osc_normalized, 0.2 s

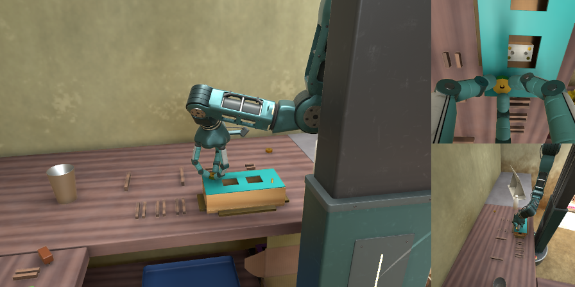R 219 269 83, 0 2 -100, -89 46 1, 19, tips 0 -20 151, 15 9 150, -15 8 149. Base. Camera -621 358 534, 91 -11 -39, -13 -99 -3

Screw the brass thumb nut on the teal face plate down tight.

[-0.005, -0.003, 0.001, -0.014, -0.007, -0.137, 0.94, 0.000, 0.000, 0.000, 0.000, 0.000, 0.000, 0.000, 0.000, 0.000, 0.000, 0.000, 0.000]
